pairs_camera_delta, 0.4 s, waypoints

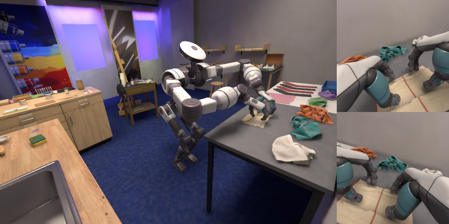R 682 30 1166, 36 77 53, 64 22 -74, 52, tips 21 21 153, 30 95 154, 6 93 155. L 761 -1 1226, -14 98 16, -63 -21 74, 51, tips 21 -21 153, 30 -94 155, 5 -92 155. Base. Camera 1407, -8 -91 -41

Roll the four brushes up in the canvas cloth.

R: position x=-1 y=-3 z=-1 rotation rx=+0.1 ry=-0.1 rz=+0.1 grip=+1 thumb thumb_x=+0 thumb_y=+0 thumb_z=+0 index index_x=+0 index_y=+1 index_z=+0 middle middle_x=+0 middle_y=+2 middle_z=+0 | L: position x=+0 y=-3 z=-2 rotation rx=+0.2 ry=+0.0 rz=+0.1 grip=+1 thumb thumb_x=+0 thumb_y=+0 thumb_z=+0 index index_x=+0 index_y=+0 index_z=+0 middle middle_x=+1 middle_y=-3 middle_z=+0 | base forward=+0 left=+0 turn_left=+0.0
